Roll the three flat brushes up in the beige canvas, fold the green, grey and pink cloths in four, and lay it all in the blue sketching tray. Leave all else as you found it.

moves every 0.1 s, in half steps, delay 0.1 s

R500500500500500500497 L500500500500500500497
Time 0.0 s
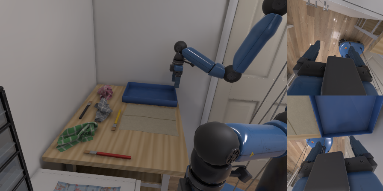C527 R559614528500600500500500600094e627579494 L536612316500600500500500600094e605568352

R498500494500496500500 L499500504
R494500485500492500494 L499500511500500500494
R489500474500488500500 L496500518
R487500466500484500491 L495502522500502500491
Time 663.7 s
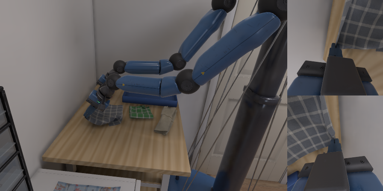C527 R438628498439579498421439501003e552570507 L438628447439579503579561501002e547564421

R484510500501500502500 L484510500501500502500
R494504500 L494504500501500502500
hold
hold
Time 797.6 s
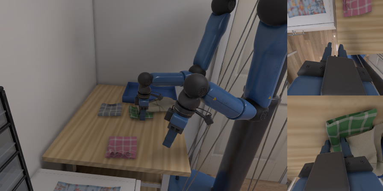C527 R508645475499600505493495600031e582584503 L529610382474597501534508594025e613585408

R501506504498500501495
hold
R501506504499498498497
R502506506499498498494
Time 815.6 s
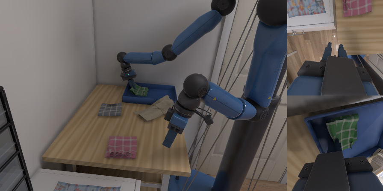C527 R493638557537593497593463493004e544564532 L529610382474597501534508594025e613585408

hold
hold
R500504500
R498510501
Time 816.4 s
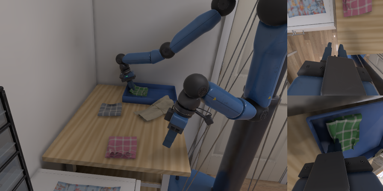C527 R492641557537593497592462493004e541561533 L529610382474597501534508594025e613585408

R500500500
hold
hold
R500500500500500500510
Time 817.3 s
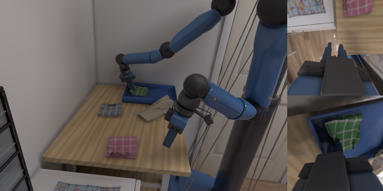C527 R492641557537593497592463493006e541561533 L529610382474597501534508594025e613585408

R500496500500500500514
hold
R500498500
hold
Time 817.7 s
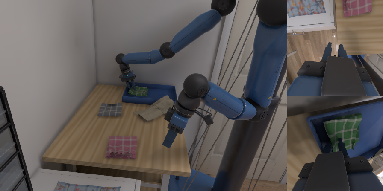C527 R492640557537593497592463493022e542561533 L529610382474597501534508594025e613585408

R500498500
R498492501
R494484500501500502500
R490476501499500504500
R488472501500500506500
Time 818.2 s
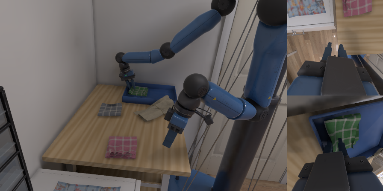C527 R491638557536593497593464493022e542561532 L529610382474597501534508594025e613585408

R484466502501500512500
R484462500503500518500
R490464501503502518500
R494472500502500514500
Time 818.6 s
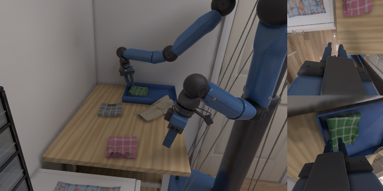C527 R488630557526596498596474492022e546565531 L529610382474597501534508594025e613585408

R496484501500500508500
hold
hold
hold
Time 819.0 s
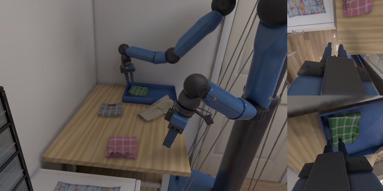C527 R487628557521598498597479492022e549568530 L529610382474597501534508594025e613585408

R497496490499494502503
R493492483499488504506
R491492475500484506500
R490490470500480506507
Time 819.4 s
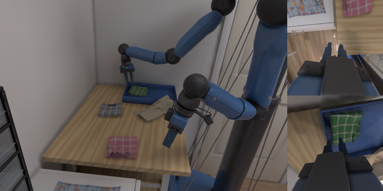C527 R486627555519598499598481498028e550569529 L529610382474597501534508594025e613585408

R486488464498478509500
R485486458498476509503
R486486456498472509500
R484486455499470511503
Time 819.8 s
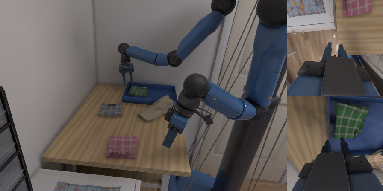C527 R483624547513599501598487516035e552571525 L529610382474597501534508594025e613585408

R483488453499470511500
R482488449497470511503
R482490449497470511500
R483492451498470509503
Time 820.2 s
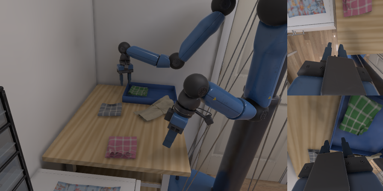C527 R479621536504600501592496538041e555573520 L529610382474597501534508594025e613585408

R483494453498470509500
R484496455498472509500
R486498456500474506500
R486500456501474502500
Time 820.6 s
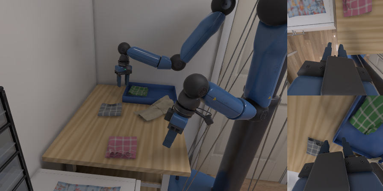C527 R476620525497600501582502558044e556574517 L529610382474597501534508594025e613585408

R487500458502472499500
R486500456502472499500
R488502454502472499500
R488502456501472498500
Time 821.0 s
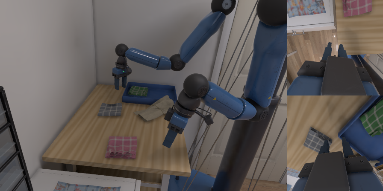C527 R473620516497600501568501574044e554573513 L529610382474597501534508594025e613585408

R488502456502474499500
R488504456502474499500
R488504456502472499500
R486504456502472499500
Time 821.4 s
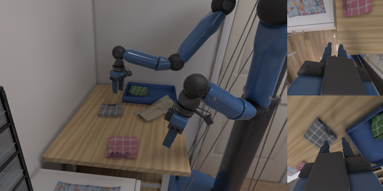C527 R470621506498600503551499586044e552572509 L529610382474597501534508594025e613585408

R488504456502474499500
R489504457502476499500
R489506459502476499500
R490506461502478499500
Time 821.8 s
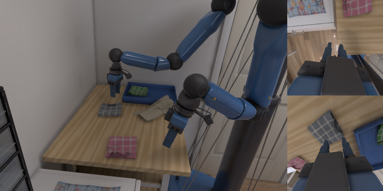C527 R468623496498600504533497594044e549570505 L529610382474597501534508594025e613585408

R489506466502480499500
R491506467502480499500
R491510467499482498500
R491514465499482498500
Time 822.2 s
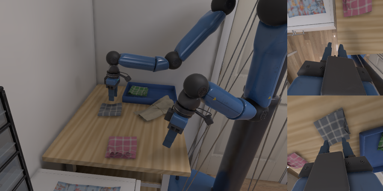C527 R466624488498600505517495598044e546567501 L529610382474597501534508594025e613585408

R493520465501482498500
R491524465501482498500
R492526469499484498500
R493524475499486498500
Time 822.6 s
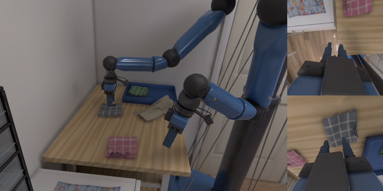C527 R464629480499600505504495600044e542563497 L529610382474597501534508594025e613585408

R497518480499490498500
R497512488500494500500
R498506494
R499500498
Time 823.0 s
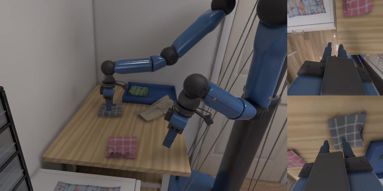C527 R463633477500600505497495600044e539560494 L529610382474597501534508594025e613585408

R500498500500500500500
hold
R500502500
R501514502
R501528502
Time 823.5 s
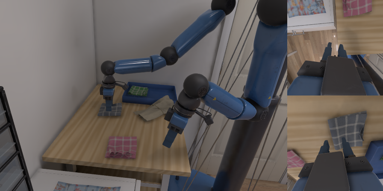C527 R463634477500600505497495600044e539560494 L529610382474597501534508594025e613585408

R500534500
R500534500
R502526499
R500516500
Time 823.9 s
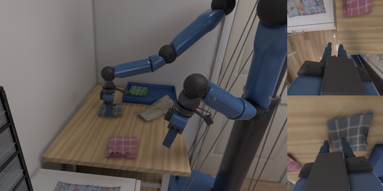C527 R463641477500600505497495600044e537558494 L529610382474597501534508594025e613585408

R500512500
R500512500
R500508500
R500504500
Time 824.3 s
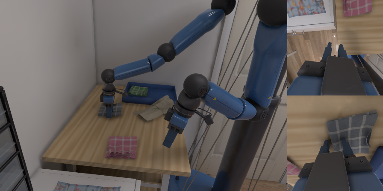C527 R463644477500600505497495600044e535555493 L529610382474597501534508594025e613585408

hold
hold
hold
R500502500
R500504500
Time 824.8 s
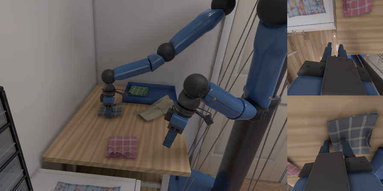C527 R463644477500600505497495600044e534555493 L529610382474597501534508594025e613585408

R500504500
R501506502
R501508502
hold
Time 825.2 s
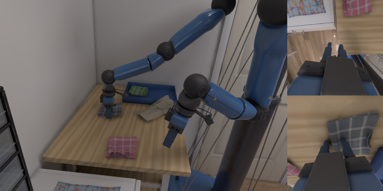C527 R463645477500600506497494600043e533554493 L529610382474597501534508594025e613585408

R501506502499500498497
R501506504
R501506504500500500494
R502506506
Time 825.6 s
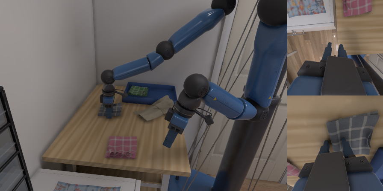C527 R463645477500600506497494600043e532553493 L529610382474597501534508594025e613585408

R503506505498500501496
R502506506
R501506504499500498495
R502506506
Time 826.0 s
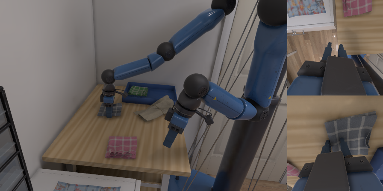C527 R463645478500600506497494600029e534554493 L529610382474597501534508594025e613585408

R503506503500500500497
R503506505
R502506506498500501496
R502508506
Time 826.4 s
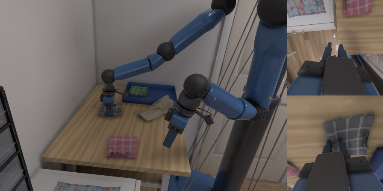C527 R462645479500600506497494600024e534555494 L529610382474597501534508594025e613585408

R503508505499500498496
hold
R503506503500500500497
R503508505
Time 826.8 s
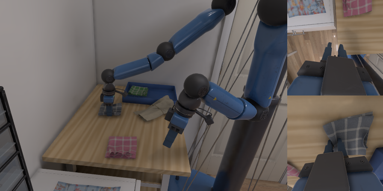C527 R462645479500600506497494600017e533554494 L529610382474597501534508594025e613585408

R503508505499500498496
R504508507
R502506506500500500496
R502506506
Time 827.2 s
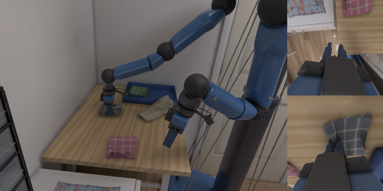C527 R463645480500600505497495600012e534555494 L529610382474597501534508594025e613585408

R502508506500500500496
R504508507
hold
R502508506
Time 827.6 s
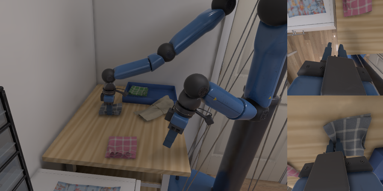C527 R462645481499600505497495600011e535556495 L529610382474597501534508594025e613585408

R502508506499498498497
hold
R503506503500500500497
hold
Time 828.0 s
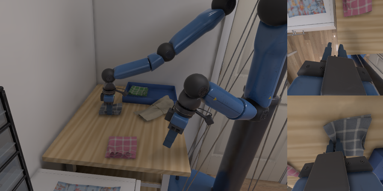C527 R462645481500600505496495600010e534555495 L529610382474597501534508594025e613585408

R503508503499500498497
R503508503501500498497
R503508503502500499497
R503508503
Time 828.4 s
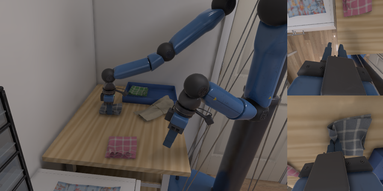C527 R462645481500600505496495600003e534555495 L529610382474597501534508594025e613585408

hold
hold
R503500505
R503492505499500498504
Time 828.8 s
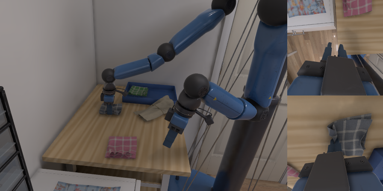C527 R463644481500600506496494600003e534556495 L529610382474597501534508594025e613585408

R502482506
R502472506
R502468506500502500500
R502466506
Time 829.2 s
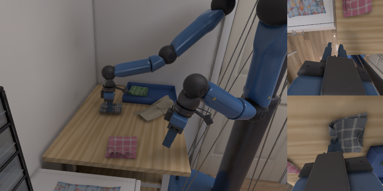C527 R463640482500600505496495600003e537559496 L529610382475597501534508594025e613585408

R502466506
R502466508499500502500
R503466510499500504500
R503464510502500506500
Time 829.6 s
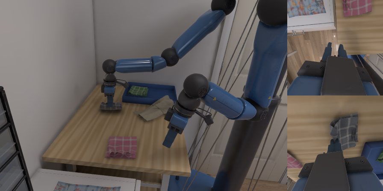C527 R463633484499600505497495600003e541562498 L529610382474597501534508594025e613585408

R503462512502500506500
R504462514500500506500
R504462514500500506500
R504462515500500506500
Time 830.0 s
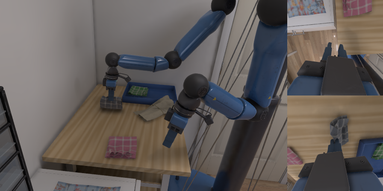C527 R464624487494600505497495600003e545566499 L529610382474597501534508594025e613585408

R507462517500502506500
R507460517500502506500
R508458516500502508500
R511456518498502509500
